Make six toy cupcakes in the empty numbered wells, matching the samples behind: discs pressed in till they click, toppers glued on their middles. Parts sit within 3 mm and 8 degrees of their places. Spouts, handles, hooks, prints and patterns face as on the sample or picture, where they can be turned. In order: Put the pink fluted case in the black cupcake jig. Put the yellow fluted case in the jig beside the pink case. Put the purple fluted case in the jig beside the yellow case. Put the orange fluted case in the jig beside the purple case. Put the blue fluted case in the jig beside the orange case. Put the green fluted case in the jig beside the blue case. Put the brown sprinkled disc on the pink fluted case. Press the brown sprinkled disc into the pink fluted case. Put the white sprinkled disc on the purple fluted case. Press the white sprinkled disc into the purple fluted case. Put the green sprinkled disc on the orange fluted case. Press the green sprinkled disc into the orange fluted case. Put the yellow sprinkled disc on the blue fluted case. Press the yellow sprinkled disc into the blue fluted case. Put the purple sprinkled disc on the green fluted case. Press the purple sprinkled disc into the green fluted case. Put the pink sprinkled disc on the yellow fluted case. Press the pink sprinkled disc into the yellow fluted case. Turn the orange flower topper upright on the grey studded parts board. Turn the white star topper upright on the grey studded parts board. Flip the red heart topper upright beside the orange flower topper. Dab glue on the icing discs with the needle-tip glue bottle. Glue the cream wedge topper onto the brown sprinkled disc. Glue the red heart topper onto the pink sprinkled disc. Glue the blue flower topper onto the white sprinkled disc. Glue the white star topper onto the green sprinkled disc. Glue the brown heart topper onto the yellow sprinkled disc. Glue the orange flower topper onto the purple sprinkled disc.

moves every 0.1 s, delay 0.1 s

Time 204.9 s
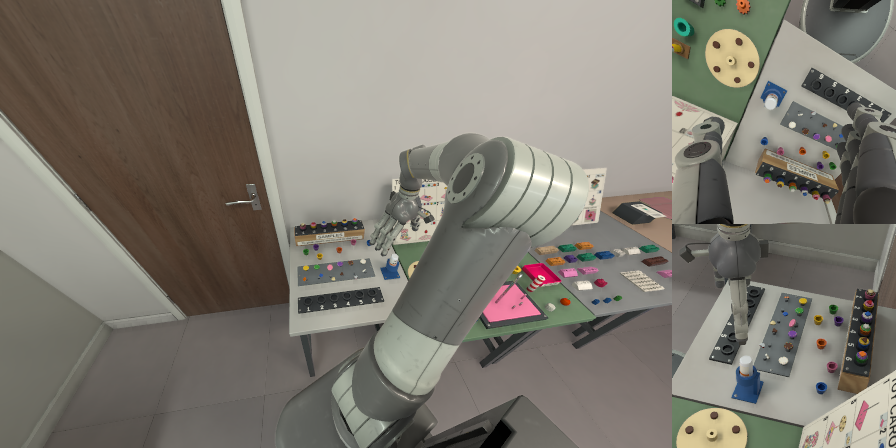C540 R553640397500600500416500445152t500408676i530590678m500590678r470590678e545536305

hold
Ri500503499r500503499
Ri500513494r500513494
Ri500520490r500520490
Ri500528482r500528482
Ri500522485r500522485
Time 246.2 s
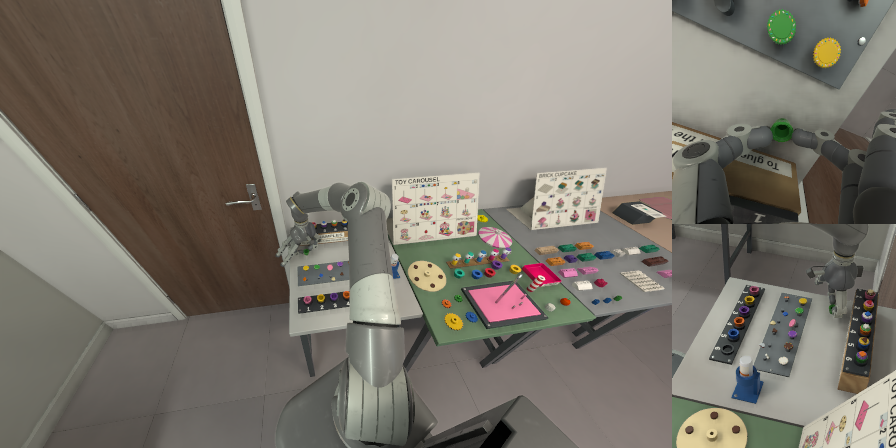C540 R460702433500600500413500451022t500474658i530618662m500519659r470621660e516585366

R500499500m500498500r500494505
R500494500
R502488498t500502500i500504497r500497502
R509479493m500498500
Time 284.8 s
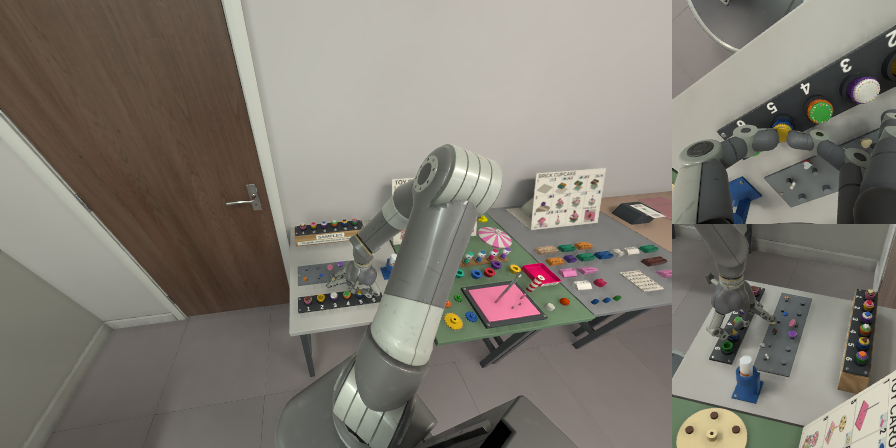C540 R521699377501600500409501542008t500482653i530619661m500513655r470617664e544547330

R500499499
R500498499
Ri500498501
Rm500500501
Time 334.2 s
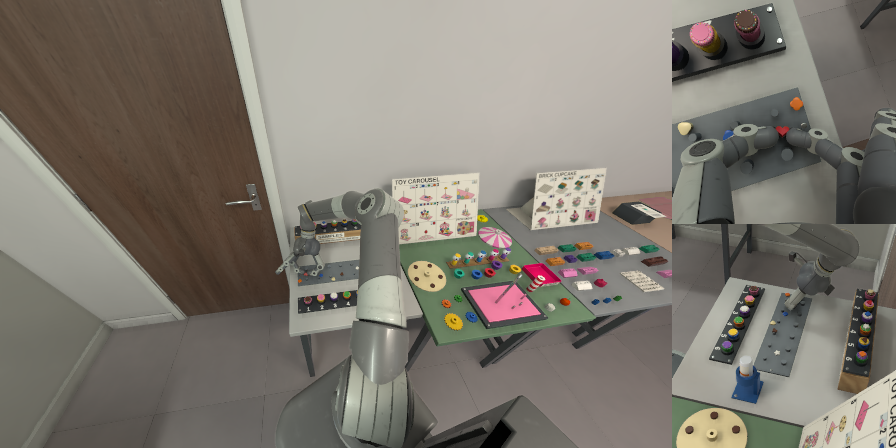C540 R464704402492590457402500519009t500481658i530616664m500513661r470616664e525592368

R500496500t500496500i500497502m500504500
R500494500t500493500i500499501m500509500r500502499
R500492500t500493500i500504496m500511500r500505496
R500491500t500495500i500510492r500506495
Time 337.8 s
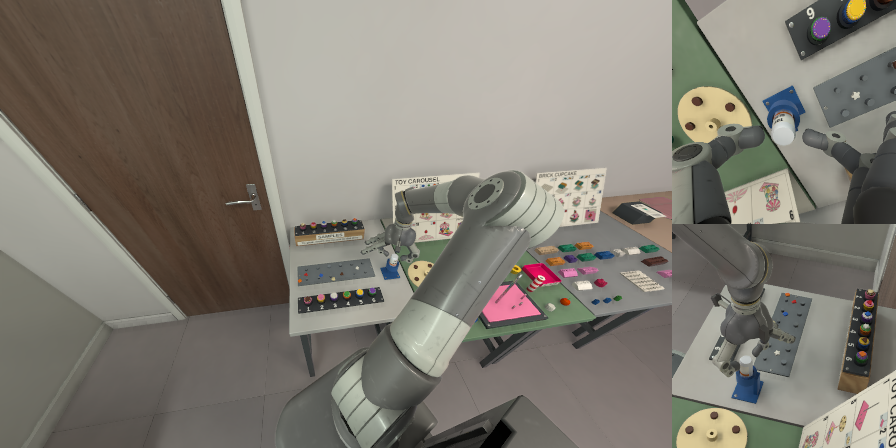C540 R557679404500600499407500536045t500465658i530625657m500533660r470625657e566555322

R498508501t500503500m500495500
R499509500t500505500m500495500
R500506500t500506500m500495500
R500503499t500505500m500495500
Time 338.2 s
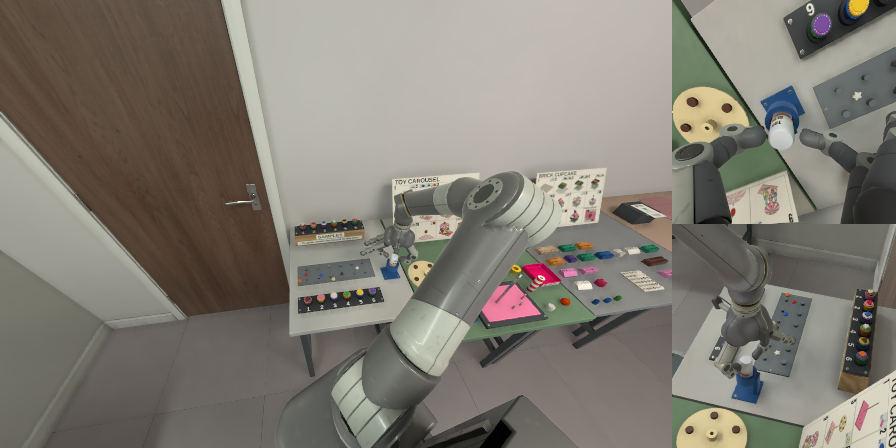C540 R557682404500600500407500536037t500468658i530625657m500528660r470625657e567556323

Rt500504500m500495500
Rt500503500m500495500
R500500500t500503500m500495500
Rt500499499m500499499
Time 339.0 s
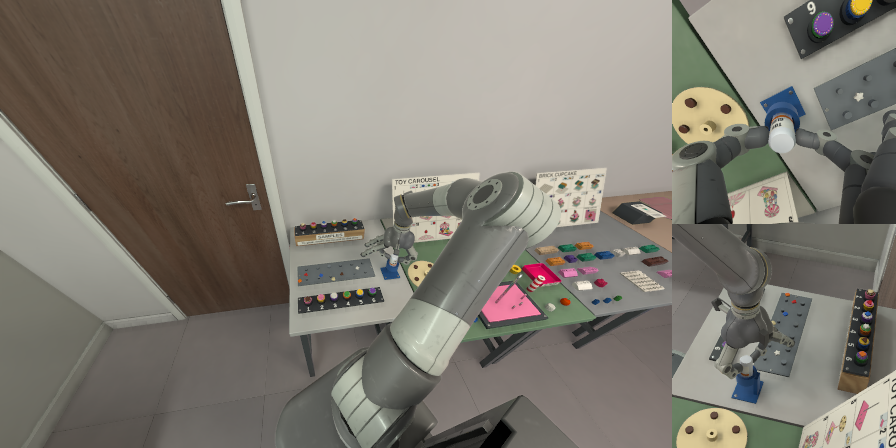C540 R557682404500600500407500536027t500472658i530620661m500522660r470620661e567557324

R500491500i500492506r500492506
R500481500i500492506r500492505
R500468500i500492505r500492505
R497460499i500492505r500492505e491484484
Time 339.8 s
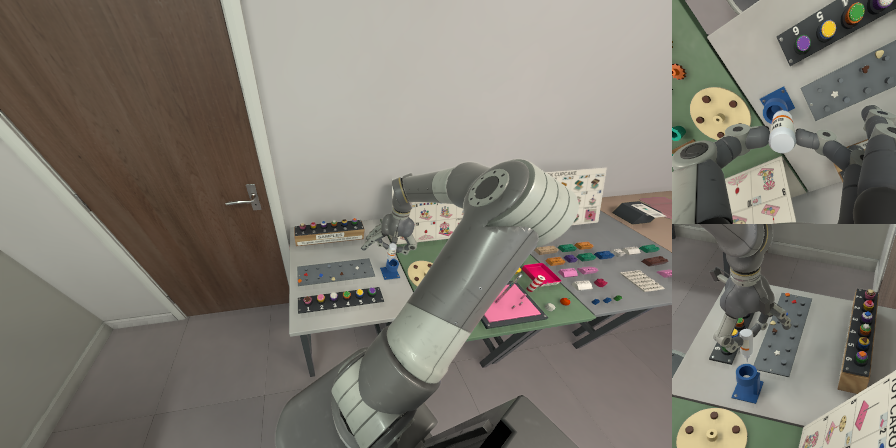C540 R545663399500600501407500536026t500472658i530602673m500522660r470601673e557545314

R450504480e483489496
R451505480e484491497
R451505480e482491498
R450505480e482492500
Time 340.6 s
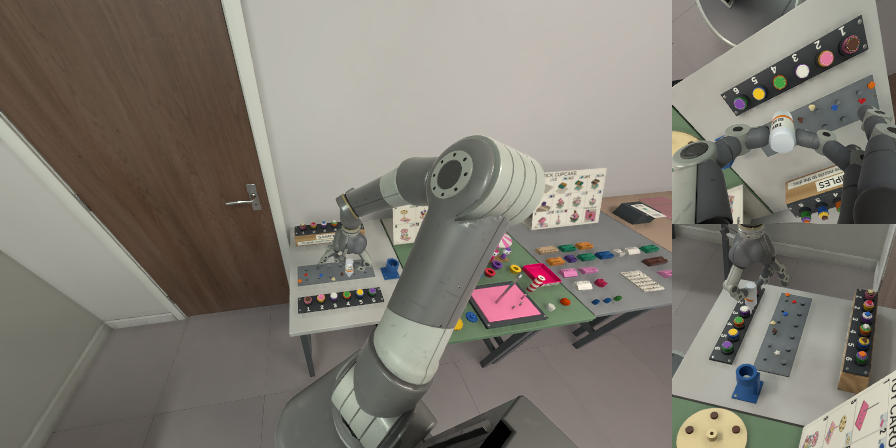C540 R501668381501600500407500536026t500472658i530601673m500522660r470600674e540537314

R450505480e482498507
R451505480e482500509
R452506480e482501511
R455507481e482503513
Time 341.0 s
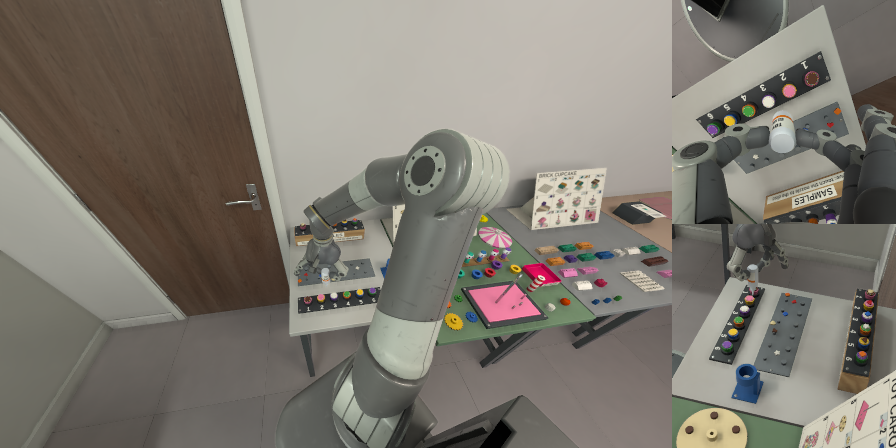C540 R482670373501600500407500536026t500472658i530601673m500522660r470600674e531537318

R467510486e487505514
R481512492
R492508497
hold
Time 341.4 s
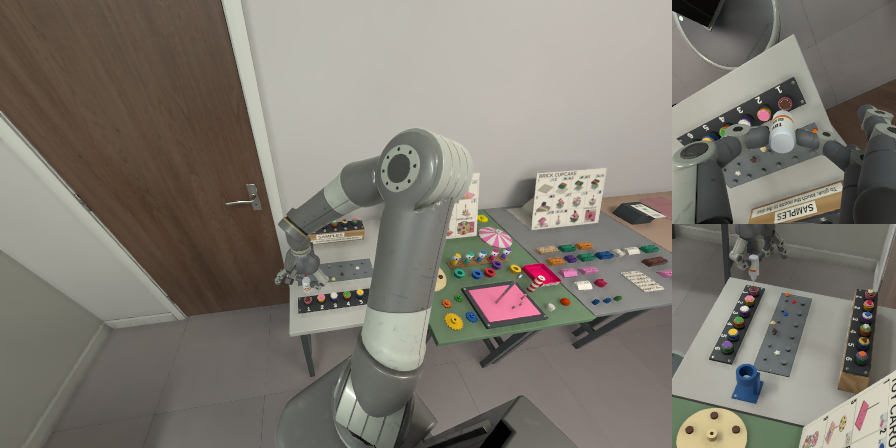C540 R469675368500600500407500536026t500472658i530601673m500522660r470600674e527539323

R500500500
hold
hold
R500504500
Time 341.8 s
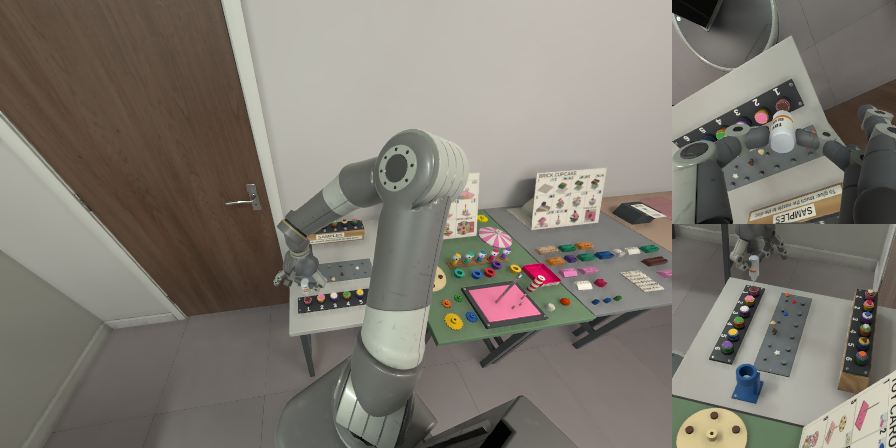C540 R469675368500600500407500536026t500472658i530601673m500522660r470600674e527539323

R500508500
R500509501
R501507501
hold
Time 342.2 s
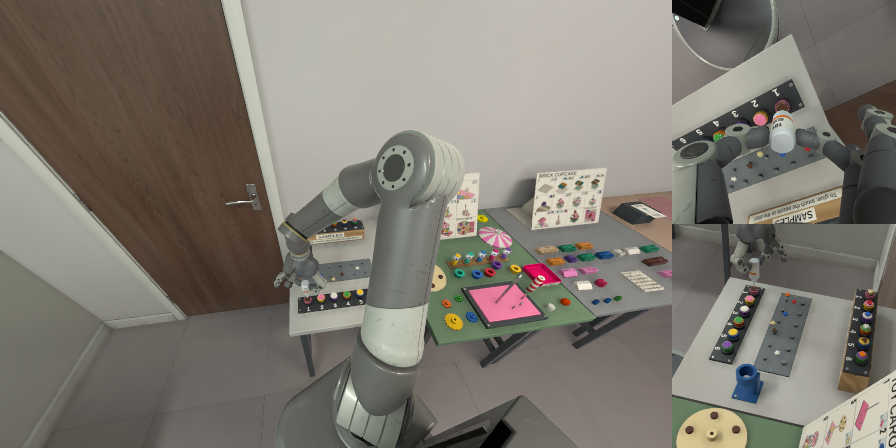C540 R469678368500600500407500536026t500472658i530601673m500522660r470600674e527541326

R501500499
R506495500
R512489502
R521489503
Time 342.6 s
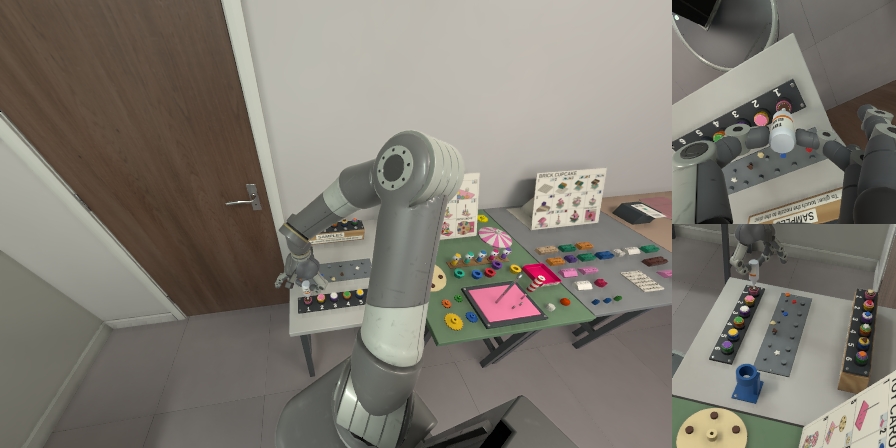C540 R471677368500600500407500536026t500472658i530601673m500522660r470600674e528539323

R527495504
R523503504
R516508503
R507509501
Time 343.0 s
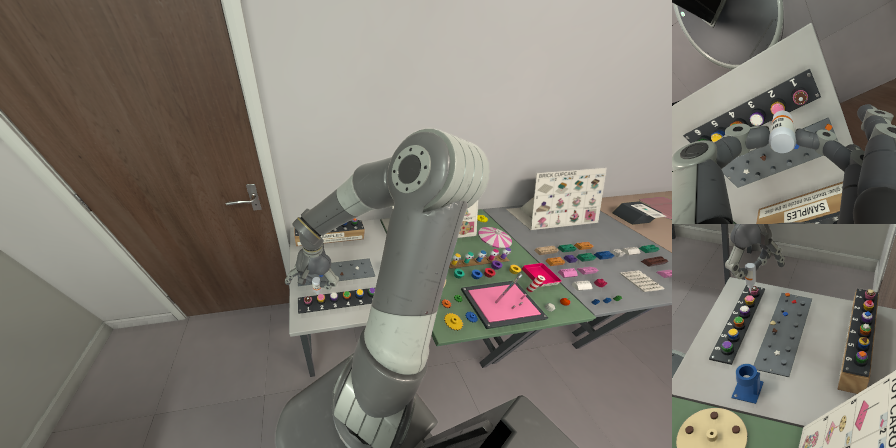C540 R481676370500600500407500536026t500472658i530601673m500522660r470600674e532538320

R502507500
R500504500
R501501500
R506495501
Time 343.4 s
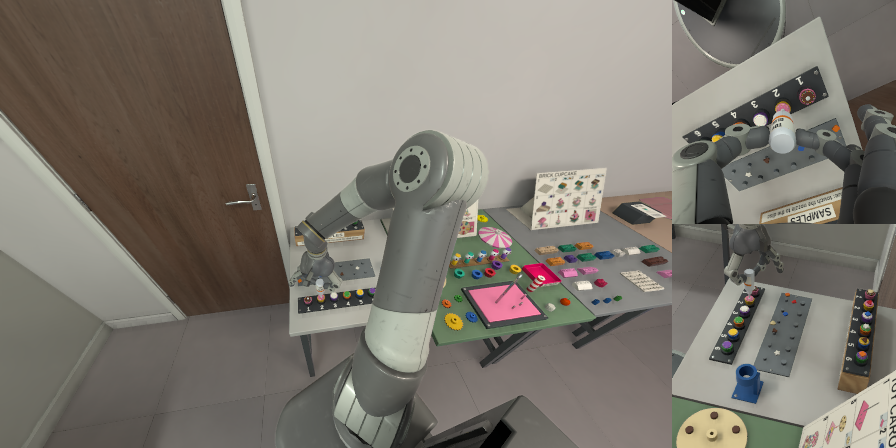C540 R482679370500600500407500536026t500472658i530601673m500522659r470600674e532539322

R512489502
R521489503
R527494504e513498489
R523502504
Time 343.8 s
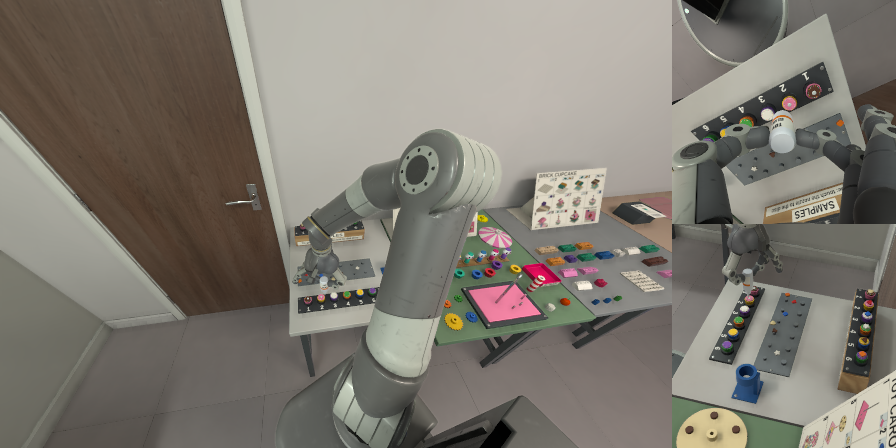C540 R489675371500600500407500536026t500472658i530601673m500522660r470600674e536537316

R516509503
R507510501
R502507500
R500504500
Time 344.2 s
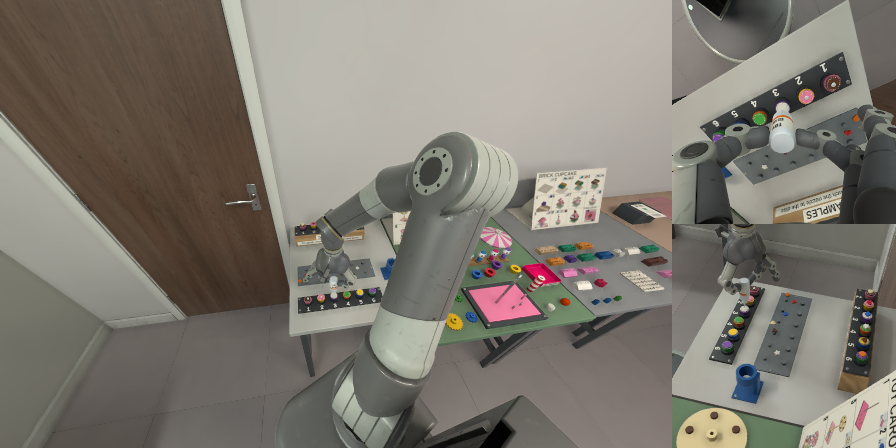C540 R495678372500600500407500536026t500472658i530601673m500522660r470600674e538539318

R501501500
R506494501
R512489501
R521490502
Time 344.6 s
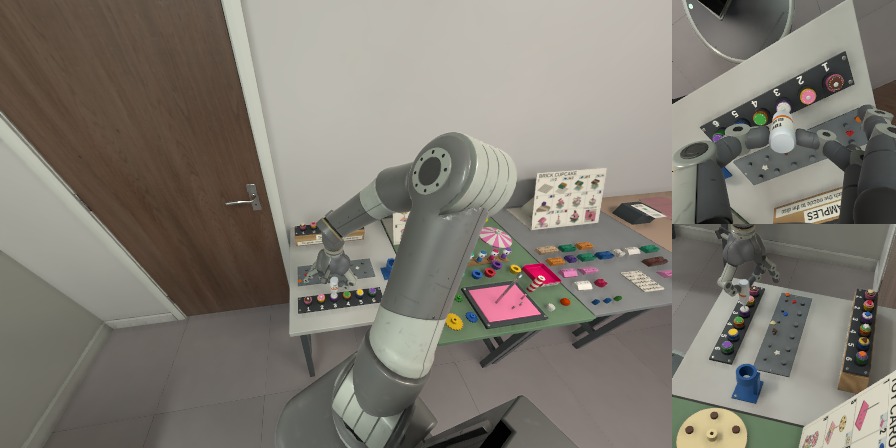C540 R497677372500600500407500536026t500472658i530601673m500522660r470600674e539538315

R527495504
R524502504
R516508502
R508509501
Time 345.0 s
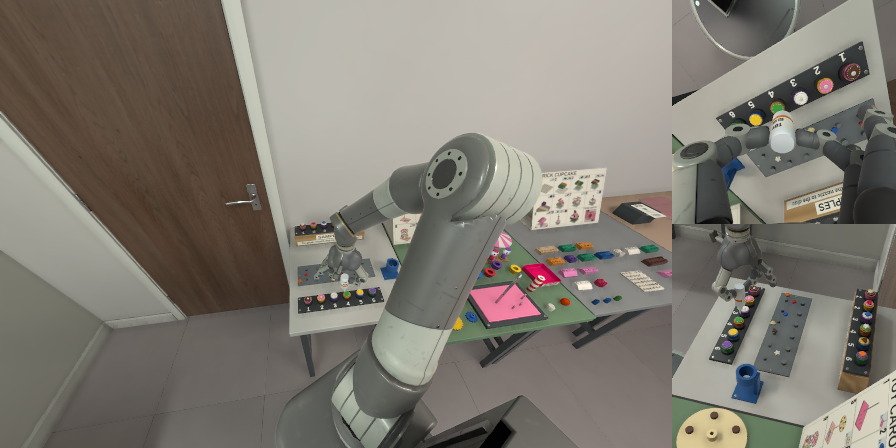C540 R506676374500600500407500536026t500472658i530601673m500522660r470600674e542538313

R502507500
R500504500
R500500500
R506495501
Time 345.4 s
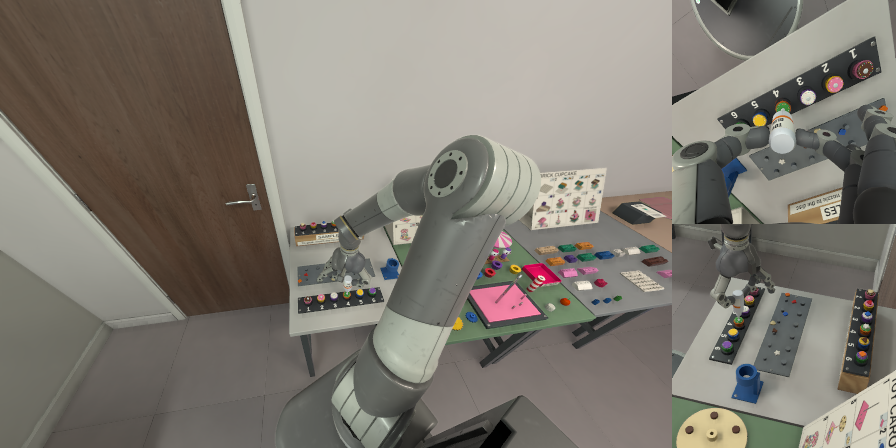C540 R508679374500600500407500536026t500472658i530601673m500522659r470600674e543538314

R512490502
R521489503
R527494504
R524502504e513504498
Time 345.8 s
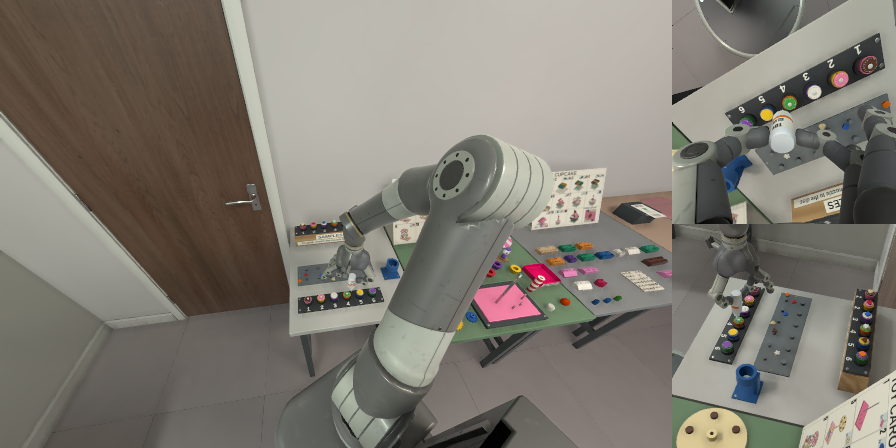C540 R515675375500600500407500536026t500472658i530601673m500522660r470600674e545537310

R516508502e512506504
R507509501e506505506
R502507500
R500504500
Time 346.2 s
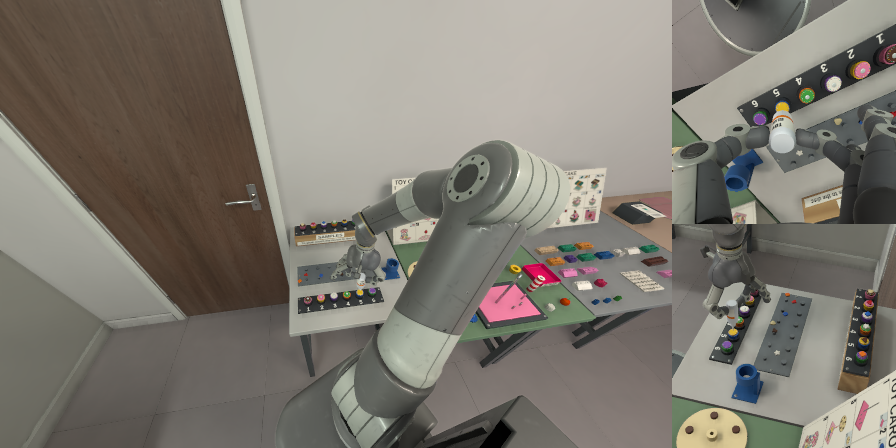C540 R521678376500600500407500536026t500472658i530601673m500522660r470600674e549539312

R501501500
R506495501
R512489502
R520489503
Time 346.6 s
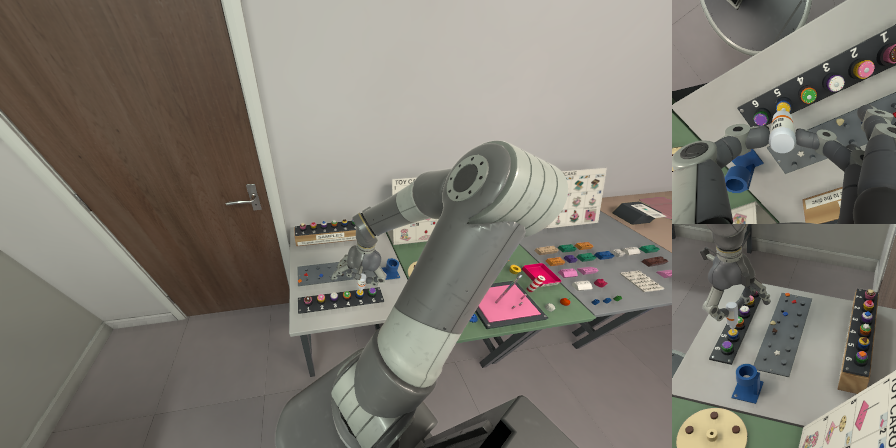C540 R523676377500600500407500536026t500472658i530601673m500522660r470600674e549539310

R526495504
R524503504
R516508502
R507509501
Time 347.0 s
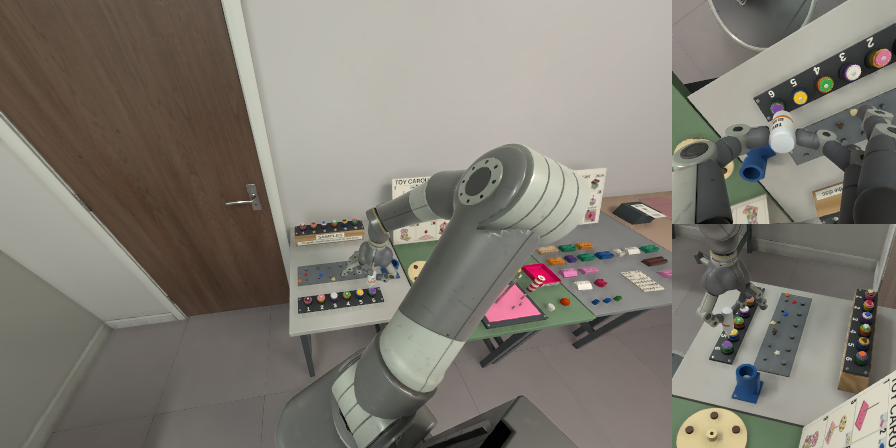C540 R532676378500600500407500536026t500472658i530601673m500522660r470600674e552540308

R502507500
R500504500
hold
R500495500
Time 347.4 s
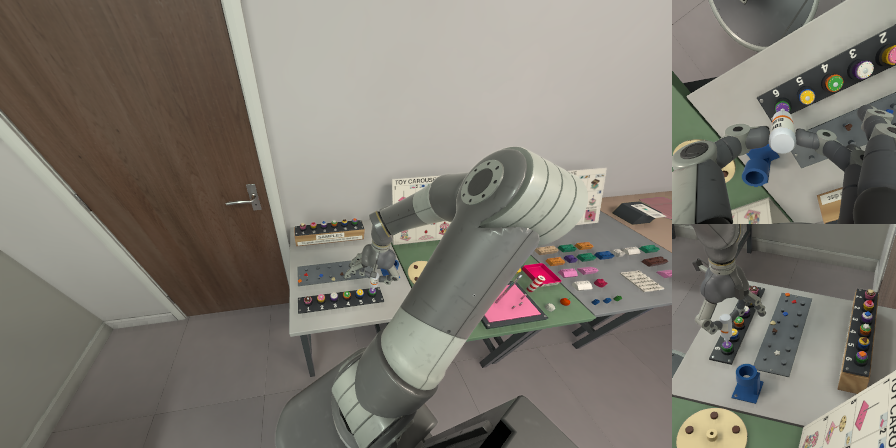C540 R533679378500600500407500536026t500472658i530601673m500522659r470600674e553541310

R500490500
R500492500
hold
hold
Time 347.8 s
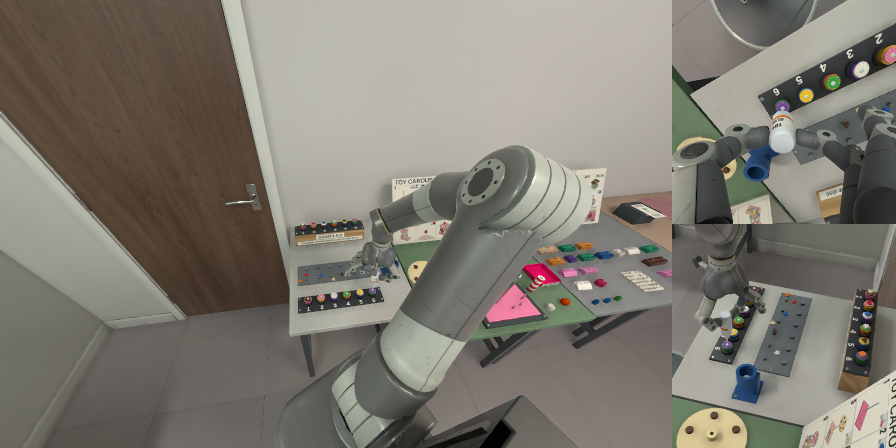C540 R533676378500600500407500536026t500472658i530601673m500522660r470600674e552539308

R500500500
hold
R501496501
R504489504
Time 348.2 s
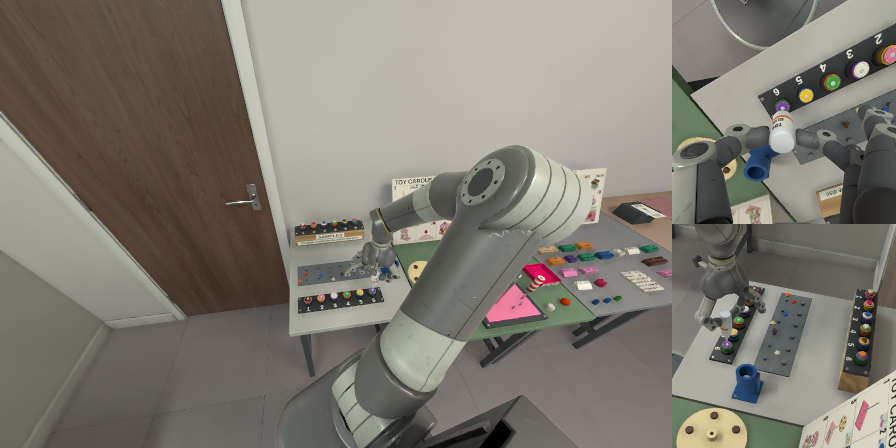C540 R534675378500600500407500536026t500472658i530601673m500522660r470600674e552539308

R511483512
R521481523e510506501
R529482532e516511507
R532483535e516513512
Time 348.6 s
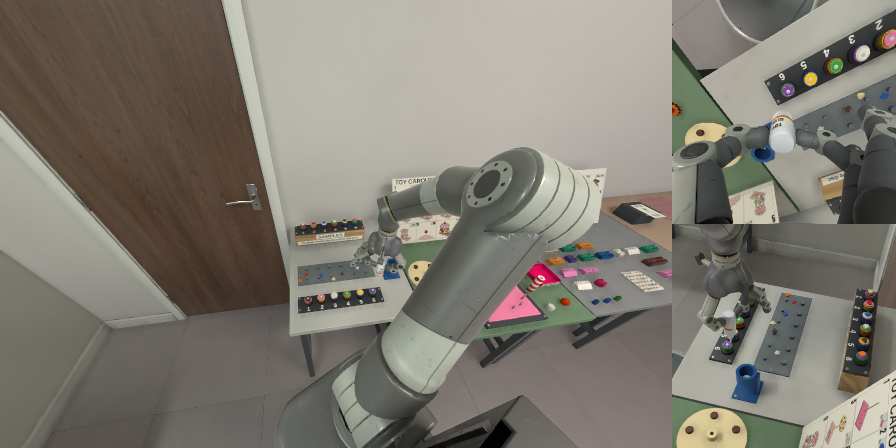C540 R542667388500600500407500536026t500472658i530601673m500522660r470600674e555541308

R532487536e516514516
R533492537e516518520
R527506530e515519520
R516525517e513519519
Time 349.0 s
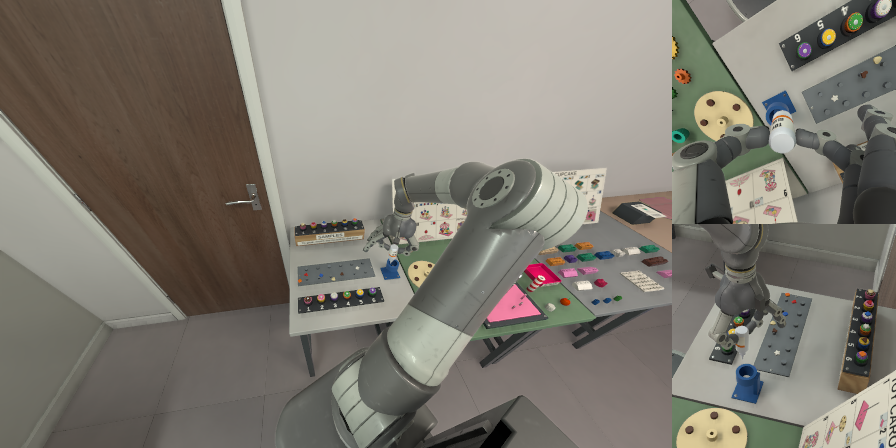C540 R555665403499600499407499536026t500472658i530601673m500522660r470600674e562549316

R505534506501499499500e511516516
R500532501e508512512
R500526499e505510509
R499521499e504508507
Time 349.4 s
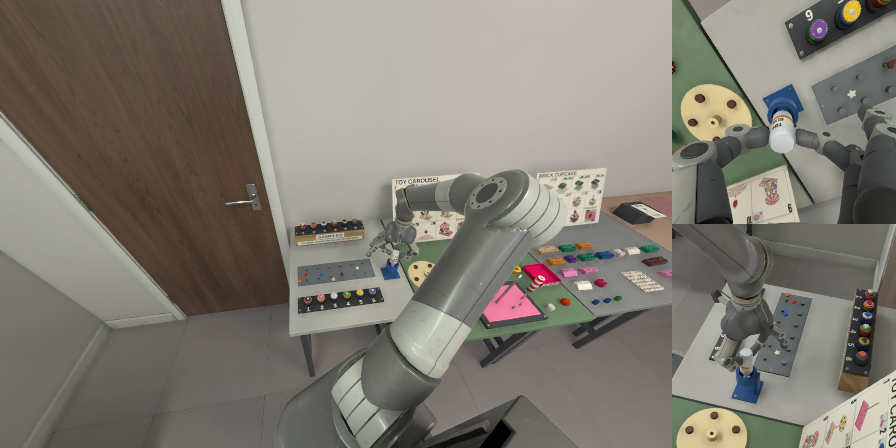C540 R557680404500600500407500536026t500472658i530601673m500522660r470600674e567555322

R499513499e503505504
R500505500
R500501500
hold
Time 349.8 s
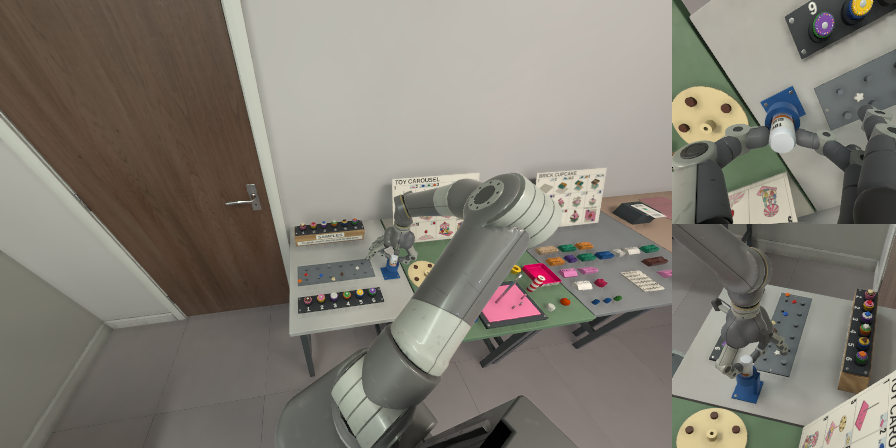C540 R557682404500600500407500536026t500472658i530601673m500522660r470600674e567557323

hold
Rt500502499m500498500
R500500499t500500499m500499500
Rt500498500m500501500
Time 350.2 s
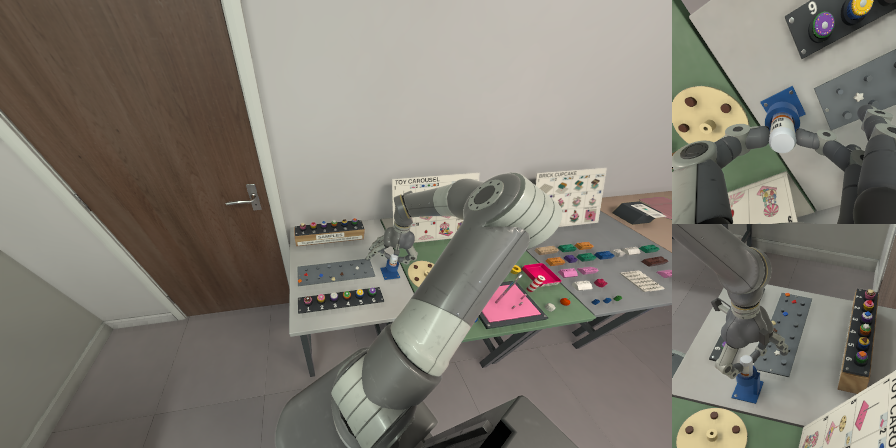C540 R557682404500600500407500536027t500472658i530601673m500523660r470600674e567557323

R500497500t500497500m500503499
R500489500t500496500m500504499
R498481500500501500500t500492500i500507496m500509500r500507496
R492476499499505500500t500494500i500514492r500515491
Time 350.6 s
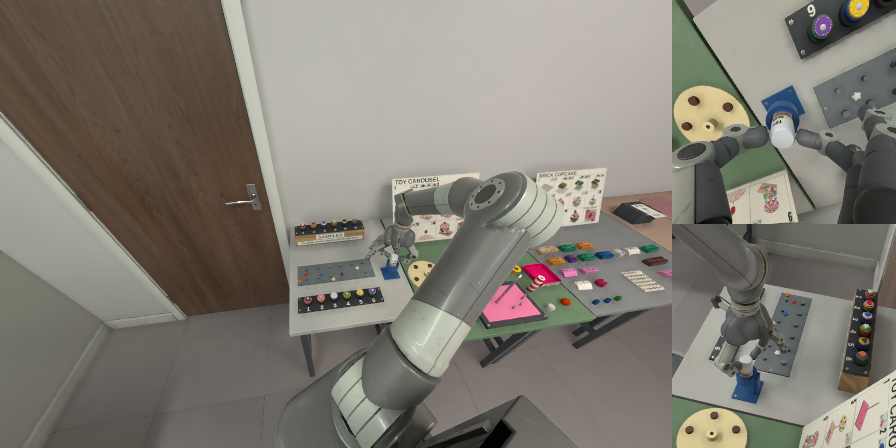C540 R556676404500600500407500537039t500467658i530604672m500529660r470603672e566554322

R486476498499509501500t500496500i500516490r500518488
R484485498499510501500t500499500i500514490r500515489
R485495498499510501500i500511492r500511492
R491500500499506501500i500508494m500501500r500507495
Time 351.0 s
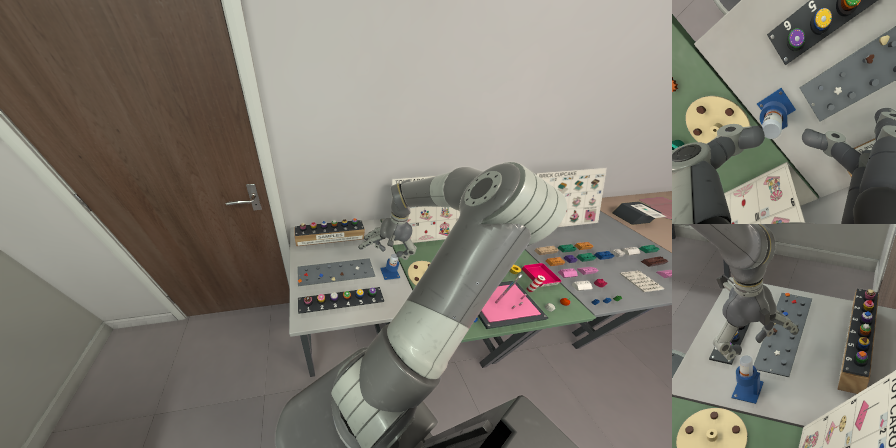C540 R551671403499600499413499549044t500464657i530620661m500532660r470620660e561550320

Rr500504497
Rr500501499
R500500499i500501499
R498500500t500502500m500496500r500501499
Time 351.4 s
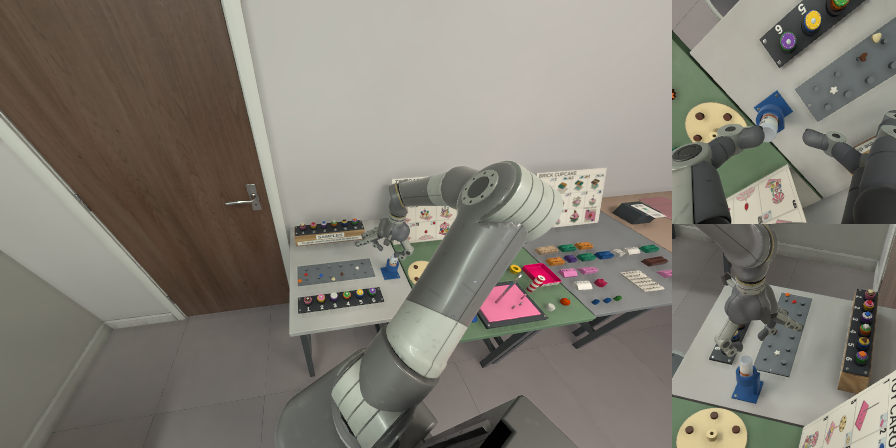C540 R550671403498600499414499551045t500465657i530623659m500533660r470622659e561550320

R495498499500503500500t500503500i500502498m500495500
R490497499500507501500t500504500
R481502498499512502500t500506500m500496500
R474508497499516502500t500504500i500501499m500496499r500501499e495501506
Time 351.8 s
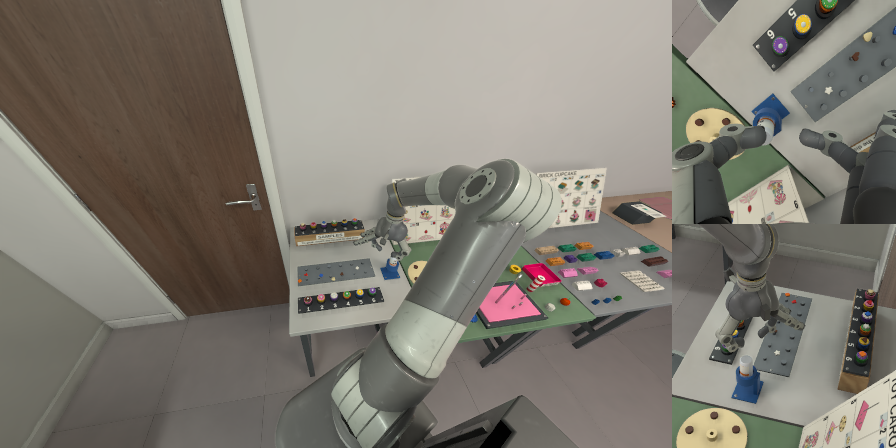C540 R545671403497600498420498559036t500468657i530622659m500528660r470623659e559549321

R472512496499518502500i500502498m500498500r500502498
R471513495499518503500t500502499i500502498m500496498r500501499
R471512496500518503500t500506498i500499501m500490496r500498501
R471513496500518503500t500501500i500503497m500499500r500502498
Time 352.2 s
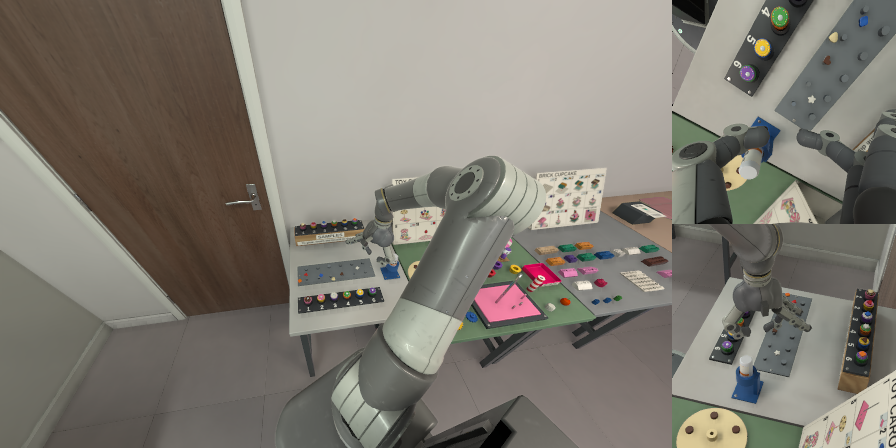C540 R532676401493600499439497579028t500472657i530621660m500523658r470621660e556549324

R471512496500518503500t500503499i500501499m500496499r500501499
R472513496500518503500t500499501i500504496m500506503r500506494
R472512496500518503500t500499501i500505496r500505496
R471512496500518503500
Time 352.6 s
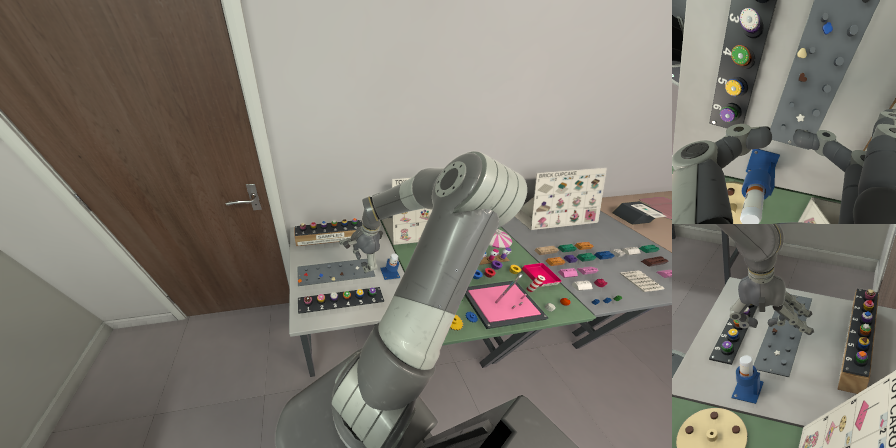C540 R518683399488599501467495594029t500473657i530622659m500525660r470620661e551549327

R471513496501518503500r500503497e490500507
R471513496501518502500i500501499r500504496e488499507
R471513495501518502500r500504496
R471513496502518503500r500503497
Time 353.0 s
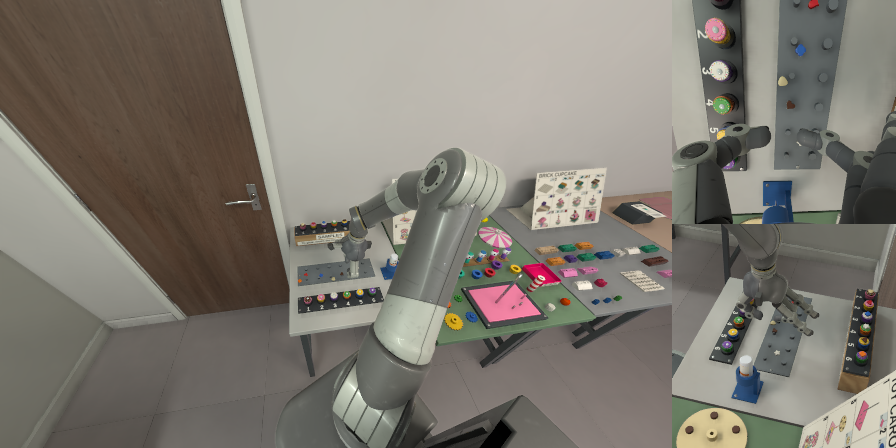C540 R506688397486599505491493599030t500472658i530625657m500526660r470620661e545549331

R471517495502518503500
R473520496502517502500r500503497
R481521497501512501500r500503497
R490518498501506501500r500503497
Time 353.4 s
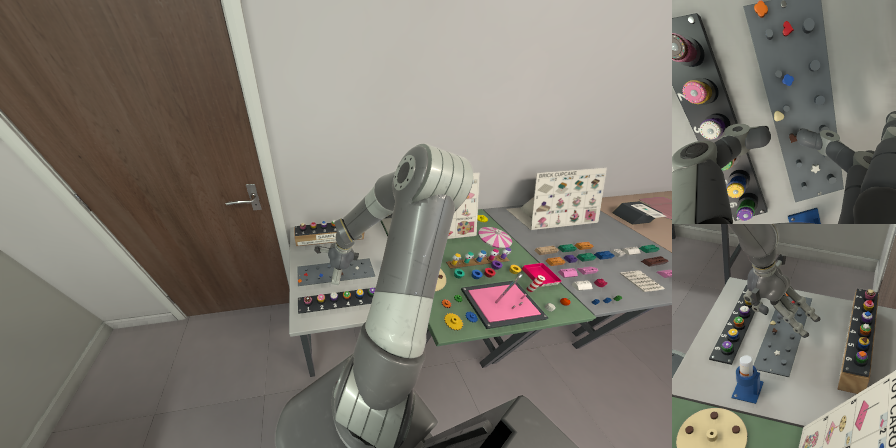C540 R495698396485598511517492598030t500472658i530625657m500526660r470618662e535550336

R497511499
Rr500503497
hold
hold
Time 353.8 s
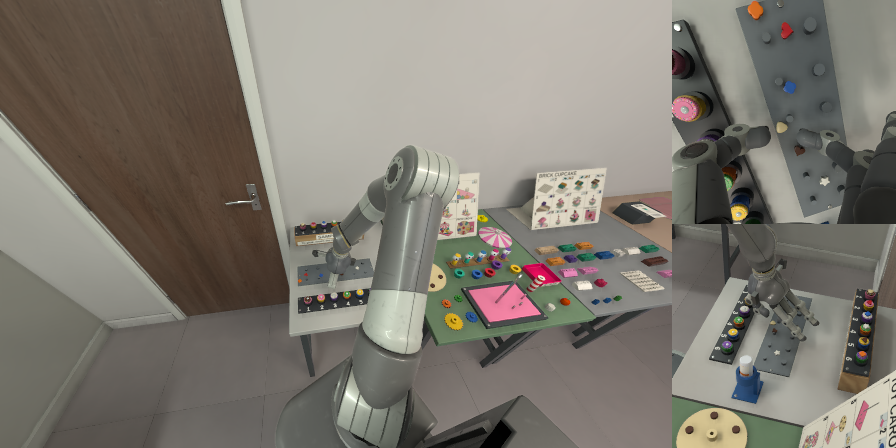C540 R494699396485598512517491598030t500472658i530625657m500526660r470616664e534551338

R501506501499500500500t500504500m500496500r500509493
R501512501t500505500m500495500
R501512501m500495500
R500508500t500504500m500495500
